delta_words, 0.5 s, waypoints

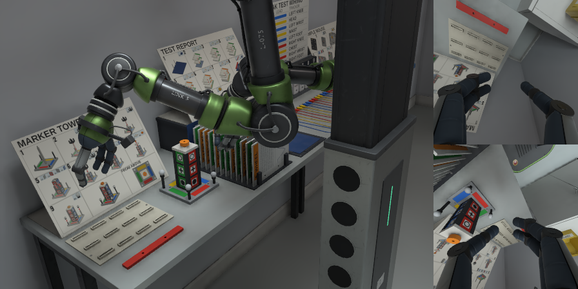R -22 522 1114, -32 93 -18, 43 -2 -90, 23, tips 0 -20 145, 12 20 147, -12 20 147. L -311 454 853, -29 95 11, -34 0 -94, 50, tips 0 34 145, 12 -33 147, -12 -32 146. Base. Camera 715, -3 43 90, 100 6 0

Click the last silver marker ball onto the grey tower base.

done
